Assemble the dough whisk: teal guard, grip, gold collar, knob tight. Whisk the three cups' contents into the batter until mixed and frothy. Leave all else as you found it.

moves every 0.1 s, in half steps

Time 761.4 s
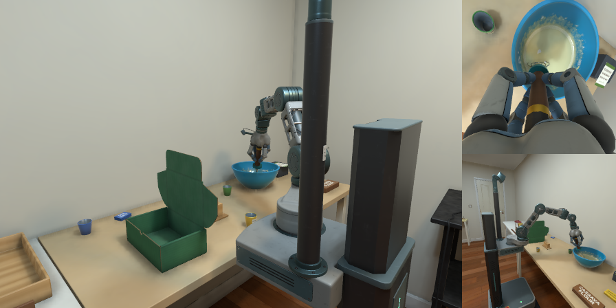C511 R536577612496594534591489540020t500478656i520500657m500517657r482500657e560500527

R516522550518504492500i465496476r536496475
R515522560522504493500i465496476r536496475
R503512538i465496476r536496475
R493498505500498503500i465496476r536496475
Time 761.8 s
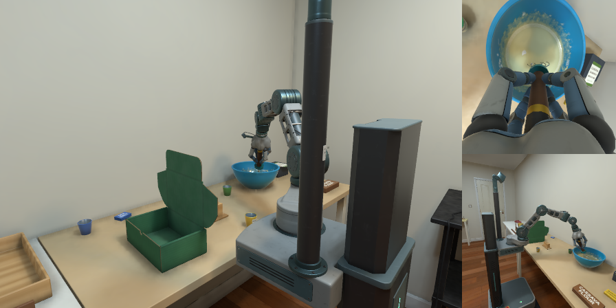C511 R538580620500590543591482537020t500478656i520500657m500517657r482500657e558503530

R483486465486496509500i465496476r536496475
R479480446478494512500i465496476r536496475
R477484460482494511500i465496476r536496475
R477492487493494510500i465496476r536496475
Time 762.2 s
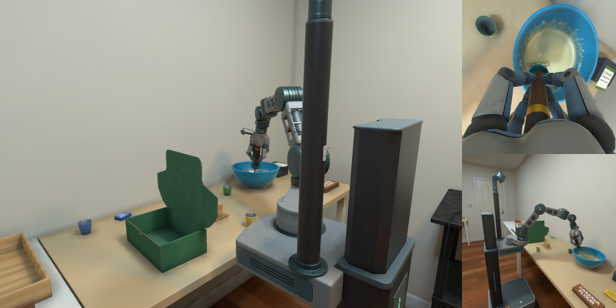C511 R533576611492594533590493542020t500478656i520500657m500517657r482500657e560500527

R484506515503498508500i465496476r536496475
R493518534510500504500i465496476r536496475
R501524558518502498500i465496476r536496475
R506524571524504495500i465496476r536496475
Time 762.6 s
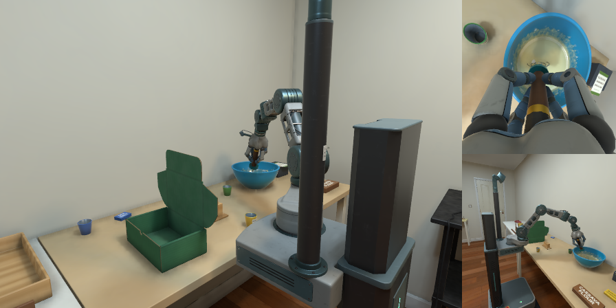C511 R532580619491591541591490541020t500478656i520500657m500517657r482500657e560502529

R502516554518502498500i465496476r536496475
R495506520507500504500i465496476r536496475
R485492478492496506500i465496476r536496475
R482482448481494509500i465496476r536496475
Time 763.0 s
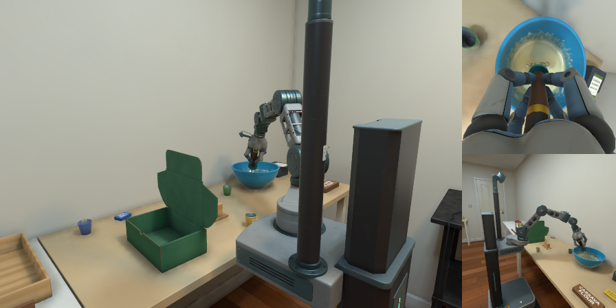C511 R530580620489590542590492542020t500478656i520500657m500517657r482500657e559503531

R492476447479496505500i465496476r536496475e505466453
R505482462483498501500i465496476r536496475
R505496491493500499500i465496476r536496474
R502512518504502498500i465496476r536496474
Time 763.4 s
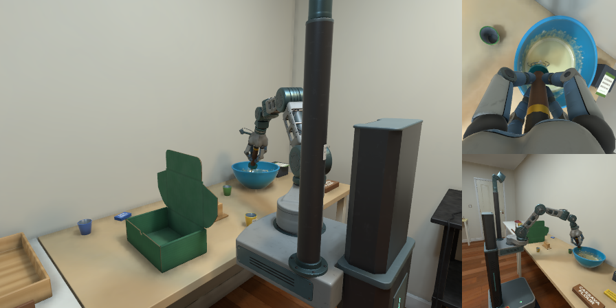C511 R530577613487593535590496543020t500478656i520500657m500517657r482500657e562501528

R508522551517504494500t500521488i465496476r536496474
R516524569524504492500i465496476r536496474
R511518559520504493500i465496476r536496475
R503508530510502498500i465496476r536496475
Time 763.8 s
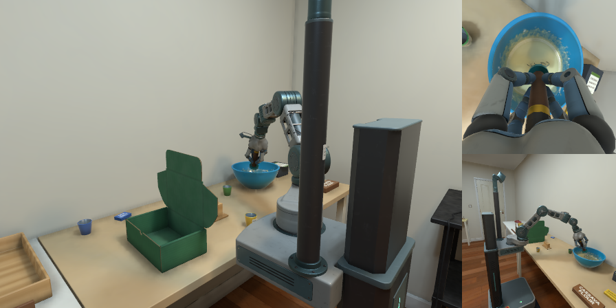C511 R532581624492588547591487540020t500478656i520500657m500518657r482500657e559504532

R489492485496498504500i465496476r536496474
R485482451482494508500i465496476r536496474
R490476442478496507500i465496476r536496474
R498478452480498504500t500521489i465496476r536496474
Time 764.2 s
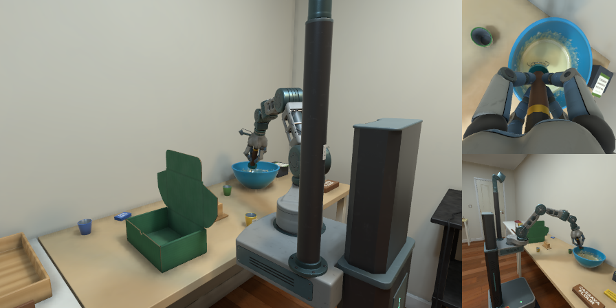C511 R530577615488592537590495543020t500478656i520500657m500518657r482500657e561501529

R502492477i465496476r536496474
R505508507499500499500i465496476r536496474
R512520543511504494500i465496476r536496474
R516524566521506492500i465496476r536496474
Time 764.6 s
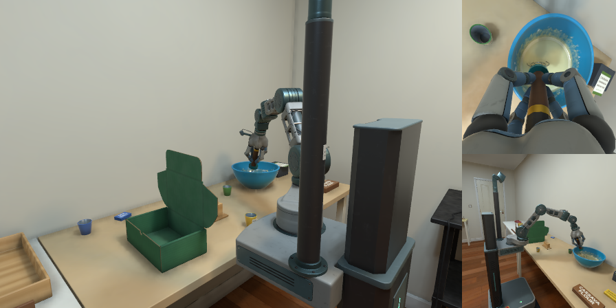C511 R532579618490591539591492542020t500478656i520500657m500518657r482500657e560501529

R511518562522504493500i465496476r536496474
R503512538i465496476r536496474
R490498496499498504500i465496476r536496474
R484486461485496508500i465496476r536496474
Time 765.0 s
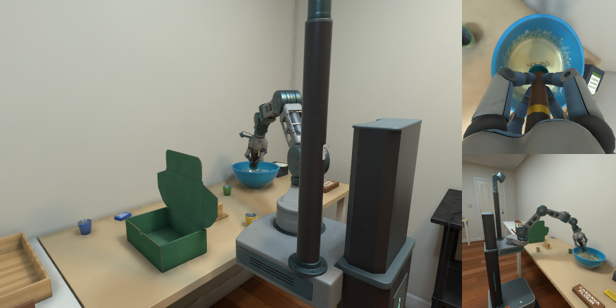C511 R531580621490589544591490541020t500478656i520500657m500518657r482500657e559503531

R489476444480496507500i465496476r536496474
R496476451480496504500i465496476r536496474
R499486472i465496476r536496474
R503498500496500499500i465496476r536496474
